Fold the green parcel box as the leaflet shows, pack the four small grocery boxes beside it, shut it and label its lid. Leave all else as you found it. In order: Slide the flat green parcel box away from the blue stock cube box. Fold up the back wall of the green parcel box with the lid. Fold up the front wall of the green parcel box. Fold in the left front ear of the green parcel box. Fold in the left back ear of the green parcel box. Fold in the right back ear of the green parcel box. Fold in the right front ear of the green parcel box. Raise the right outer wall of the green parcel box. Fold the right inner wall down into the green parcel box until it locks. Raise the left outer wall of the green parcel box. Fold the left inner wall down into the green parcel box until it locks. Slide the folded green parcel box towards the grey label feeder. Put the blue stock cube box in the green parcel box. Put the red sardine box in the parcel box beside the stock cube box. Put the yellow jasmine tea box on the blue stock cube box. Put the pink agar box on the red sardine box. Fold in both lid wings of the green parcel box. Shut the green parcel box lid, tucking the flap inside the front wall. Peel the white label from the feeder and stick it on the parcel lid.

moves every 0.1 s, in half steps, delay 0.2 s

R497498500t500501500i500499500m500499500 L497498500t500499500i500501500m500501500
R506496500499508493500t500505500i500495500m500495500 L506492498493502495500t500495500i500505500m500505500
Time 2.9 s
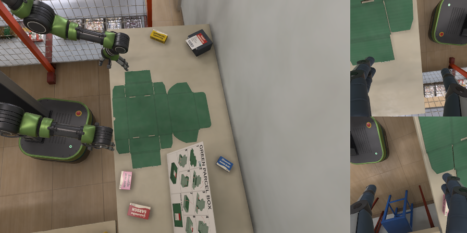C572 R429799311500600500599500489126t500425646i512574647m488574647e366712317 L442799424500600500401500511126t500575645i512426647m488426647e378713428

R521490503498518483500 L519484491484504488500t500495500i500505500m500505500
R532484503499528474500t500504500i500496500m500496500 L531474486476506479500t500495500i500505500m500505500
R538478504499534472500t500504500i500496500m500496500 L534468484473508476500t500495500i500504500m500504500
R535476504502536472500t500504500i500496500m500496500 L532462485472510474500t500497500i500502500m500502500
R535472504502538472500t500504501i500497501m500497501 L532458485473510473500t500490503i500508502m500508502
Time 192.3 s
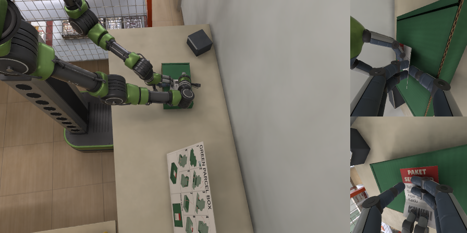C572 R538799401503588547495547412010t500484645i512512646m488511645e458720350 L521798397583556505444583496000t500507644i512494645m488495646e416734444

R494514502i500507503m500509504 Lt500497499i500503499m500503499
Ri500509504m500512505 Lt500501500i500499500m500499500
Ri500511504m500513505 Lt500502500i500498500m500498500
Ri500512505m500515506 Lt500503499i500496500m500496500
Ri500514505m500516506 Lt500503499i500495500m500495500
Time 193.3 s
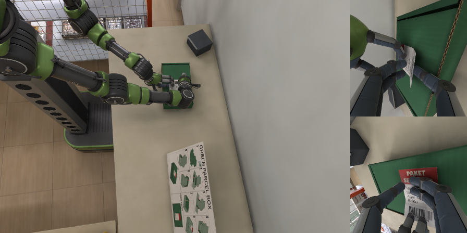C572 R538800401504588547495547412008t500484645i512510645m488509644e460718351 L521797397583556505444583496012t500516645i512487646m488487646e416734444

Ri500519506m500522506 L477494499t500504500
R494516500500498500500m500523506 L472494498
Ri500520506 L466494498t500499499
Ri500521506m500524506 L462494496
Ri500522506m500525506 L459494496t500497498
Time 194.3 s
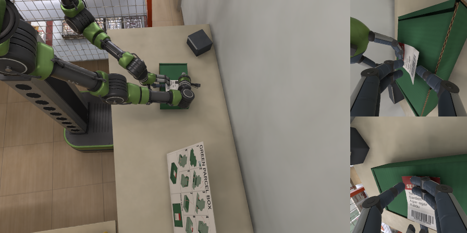C572 R538799401503588547495547412011t500484645i512512646m488513646e460718351 L513796396583555505445583496022t500522645i512482646m488482646e412735446

R494522500 Lt500499501
Ri500523505
Ri500524505
hold
Rm500524505
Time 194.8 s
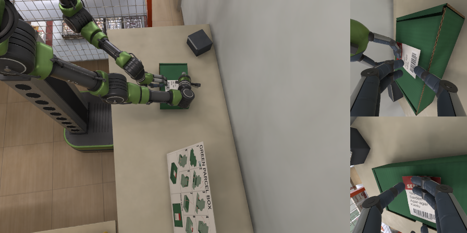C572 R538799401503588547495547412012t500484645i512513646m488514646e460718351 L511796396583556505444583496020t500519645i512482646m488482646e410735448

hold
L506502500
Ri500525505
Rm500524506
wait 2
R496502498 L481474527t500503500i500497500m500497500
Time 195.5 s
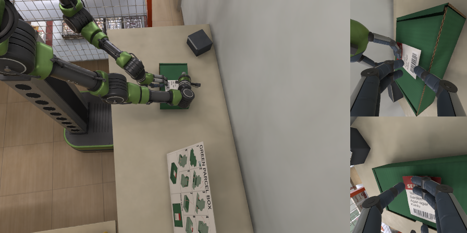C572 R538799401503588547495547412013t500484645i512514647m488515647e460718351 L511796396583556505444583496019t500519646i512482646m488482646e410735447

R490484498500502500500 L461450556t500505500i500495500m500496500
R466478495500508500500 L452436588t500506500i500494500m500494500
R438484491500514500500m500518502 L456436604m500496500
R430498490501514501500i500510501m500512501 L460440615t500505500i500495500m500495500
R441512494501512501500i500503500m500506500 L465446611
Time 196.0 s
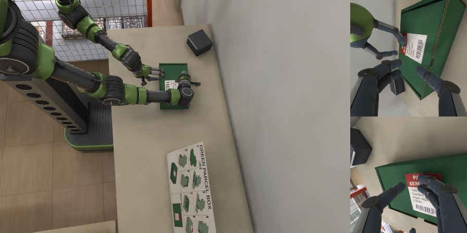C572 R537796401504588547493547412027t500484645i512529651m488528651e455722350 L506788406582556505444583496029t500524646i512478646m488478646e403736454

R466526498i500498500m500499500 L477464579
R480532499i500494499m500496499 L490482541
R482512500i500493499m500494499 L499496511
R469492501i500494498m500494498
R450488501i500495499m500495499
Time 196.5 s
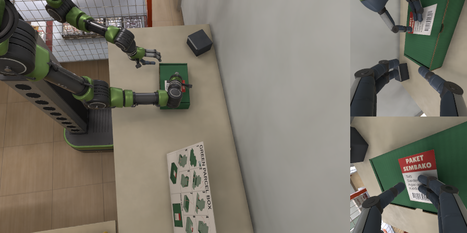C572 R528797399508589546488546412023t500484645i512525649m488525649e441729349 L501779423583556505444583496037t500528646i512474646m488474646e389735461

R439496501i500494498m500494498
R446516500i500494499m500494498
R469524498t500497500i500499499m500499499
R488500495m500500499
R494468490t500496500i500503500m500503500
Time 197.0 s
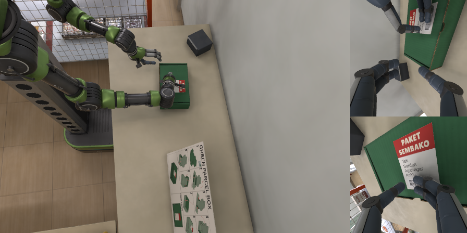C572 R518798400507588546488547412015t500484645i512517647m488517647e431733348 L501780423583556505444583496038t500528646i512473646m488474646e388735462

R482446471t500496500i500504500m500503500
R466444450t500496500i500504500m500504500
R451448426t500495500i500505500m500505500
R443452417
R442454410t500495500i500505500m500505500
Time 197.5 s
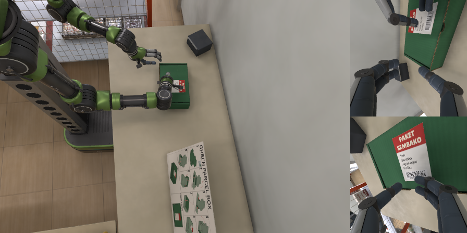C572 R515791394507588546487547413025t500478645i512521647m488520647e425734346 L501780423583556505444583496038t500528646i512473646m488474646e389735462

R442456410
R442456410t500494500i500506500m500506500
R446458415
R460470439
hold
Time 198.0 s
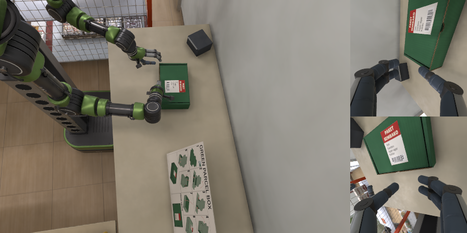C572 R503781375507588547487547413039t500471646i512528647m488528647e412736344 L501780423583556505444583496038t500528646i512473646m488474646e389735462

hold
hold
hold
hold
hold
